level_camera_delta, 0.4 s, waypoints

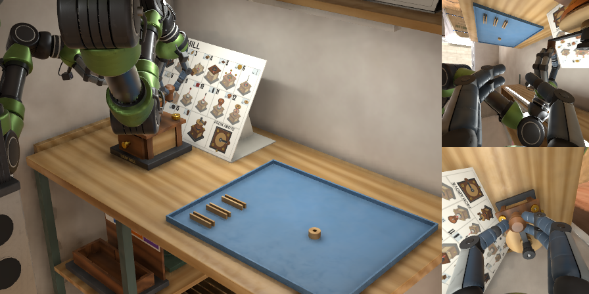R -152 652 1716, -10 99 5, -84 -5 -54, 19, tips 0 -17 144, 12 19 146, -12 20 146. L -294 588 1655, 85 41 -32, 37 -6 93, 33, tips 0 26 146, 12 -25 146, -12 -25 146. Base. Camera 880, -1 44 90, 100 3 0

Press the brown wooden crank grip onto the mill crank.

R494492511493500493485t500524489i500480492m500479492 L499500500500500500501t500501500i500500500 B500500500
